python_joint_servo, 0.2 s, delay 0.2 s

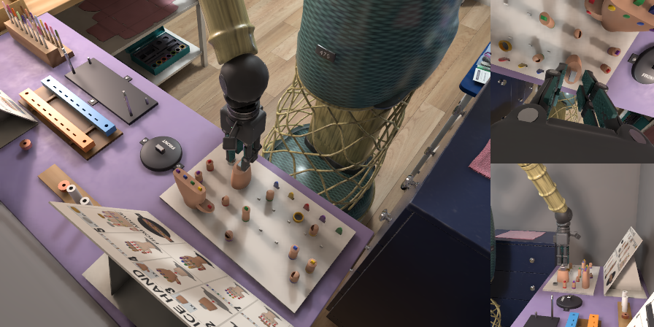R joints 142 9 42 119 -46 -45 63, 572 42 938, 0 0 -100, 9 -100 0, 30. Torso joints 553. Camera 952 375 1628, -44 -37 -82, -67 74 2
arm.servo_j([2.471, 0.164, 0.739, 2.079, -0.803, -0.791, 1.099])
arm.gripper.move(0.030)
torso.move(0.553)

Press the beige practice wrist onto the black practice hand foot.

arm.servo_j([2.470, 0.162, 0.737, 2.081, -0.805, -0.784, 1.100])
